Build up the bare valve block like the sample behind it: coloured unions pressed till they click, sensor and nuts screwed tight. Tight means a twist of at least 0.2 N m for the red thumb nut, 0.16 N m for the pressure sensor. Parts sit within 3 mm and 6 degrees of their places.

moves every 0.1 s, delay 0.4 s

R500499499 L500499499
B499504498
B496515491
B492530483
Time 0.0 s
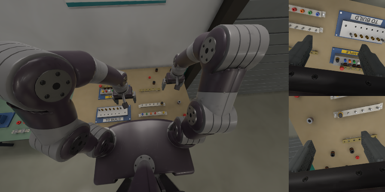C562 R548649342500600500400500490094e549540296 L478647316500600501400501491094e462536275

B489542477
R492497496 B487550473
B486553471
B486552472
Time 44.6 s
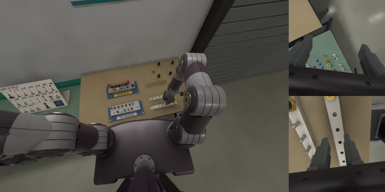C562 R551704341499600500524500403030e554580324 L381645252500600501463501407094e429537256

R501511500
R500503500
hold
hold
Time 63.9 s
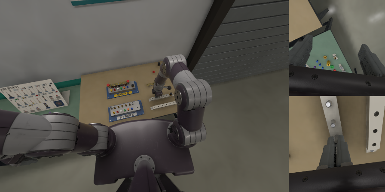C562 R531707356500600500523500403007e537587330 L381645252500600500463500407094e429537256

R442483482
R442485481
R442484481
R442484481
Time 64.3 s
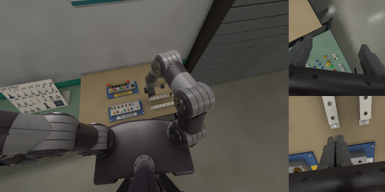C562 R513695350501600501523501403007e528576322 L382645252500600500463500407094e429537256

R442484481
R442486481
R441489481
R445500482
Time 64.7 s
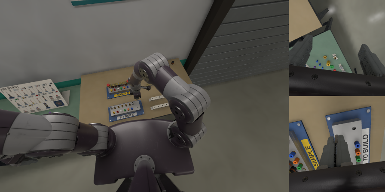C562 R490689343501600501523501403007e514573313 L382645252500600500463500407094e429537256

R456519485
R470531490
R486529496
R496521498
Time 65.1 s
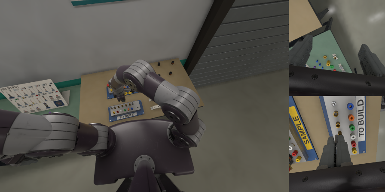C562 R461683333501600501523500403007e502574306 L382645252500600500463500407094e429537257

hold
R501502499
hold
hold
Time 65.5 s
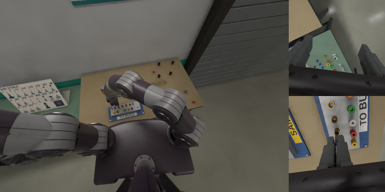C562 R450694330501600500523500403007e492586305 L382645252500600501463500407094e430537256

R501500500
R502502501
R502504500
R502505500
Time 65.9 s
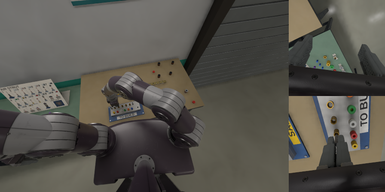C562 R450696329500600500523500403007e491588305 L382645252500600501463501407094e429537257

R501505500
R501505499
R501506499
R501505500
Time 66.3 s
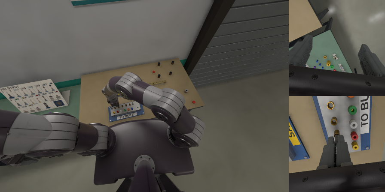C562 R450697330500600500523500403007e491589305 L382645252500600501463500407094e429537256

R501504500
R501504500
R500505500
R500505500
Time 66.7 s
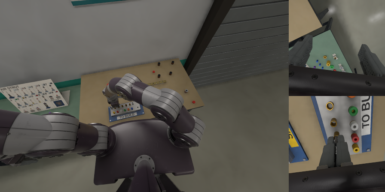C562 R450700330500600500523500403007e491591306 L382645252500600501463501407094e429537256

R501503499
hold
hold
R501500499500500500517
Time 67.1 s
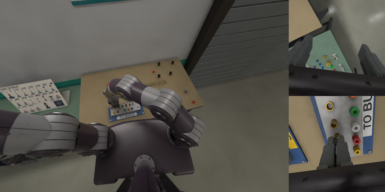C562 R450702330500600500523500403007e490593306 L382645252500600501463500407094e429537256

hold
hold
hold
R502496500
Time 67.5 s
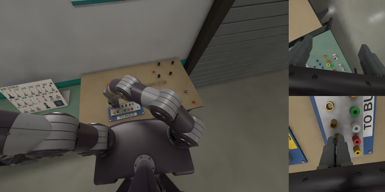C562 R450703330500600500523500403010e490593306 L382645252500600501463500407094e429537256

R501489500
R506481502
R520473506
R537475510
